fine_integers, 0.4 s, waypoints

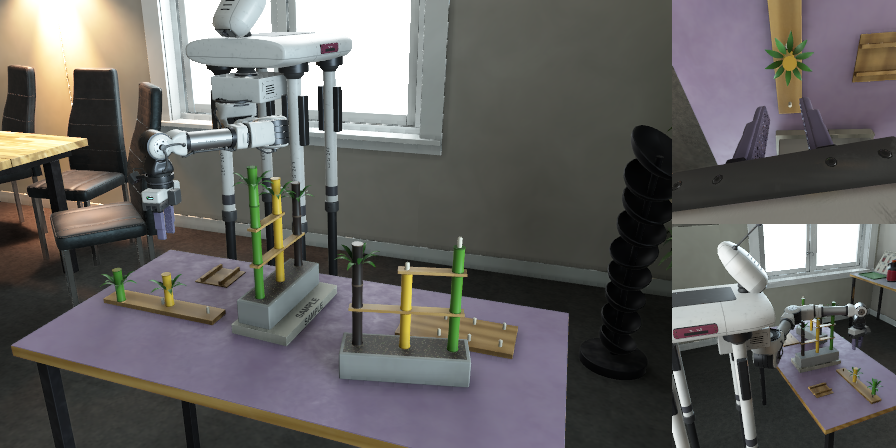R 803 171 233, 0 0 -100, -97 -25 0, 35. Base. Camera 1838 1179 761, -84 -42 -35, -45 89 -1
80269,17080,23252,-24851,19200,0,3527,0,0,0

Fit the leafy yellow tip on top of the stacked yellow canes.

79205,14372,13374,-24869,19211,-17,3527,1,25,2
